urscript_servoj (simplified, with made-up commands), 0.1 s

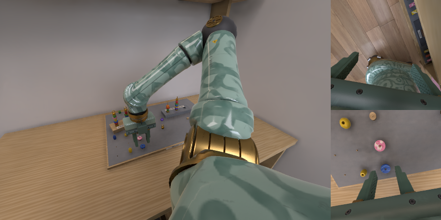R joints 16 124 -25 132 123 -63 94, 337 -420 902, 0 0 -100, -75 -66 0, 38. L joints 9 -1 -16 98 37 -116 55, 384 147 582, 0 0 -100, 0 -100 0, 110. Torso joints 230. Base. Head -74 32. Camera 139 -86 1286, 24 -82 -53, -96 -28 0
right: servoj([0.2869, 2.1687, -0.4348, 2.3091, 2.1425, -1.0989, 1.6458])
right: rq_move(167)
left: servoj([0.1563, -0.0186, -0.2845, 1.7149, 0.6426, -2.0329, 0.9592])
left: rq_move(0)
set_torso([0.230])
set_base([0.000, 0.000, 0.0000])
set_head([-1.2830, 0.5530])

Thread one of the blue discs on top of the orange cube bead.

right: servoj([0.2386, 2.1349, -0.4327, 2.3049, 2.0704, -1.0700, 1.6740])
left: servoj([0.1556, -0.0182, -0.2842, 1.7162, 0.6430, -2.0331, 0.9589])
set_base([0.000, 0.000, -0.0003])
set_head([-1.2809, 0.5538])
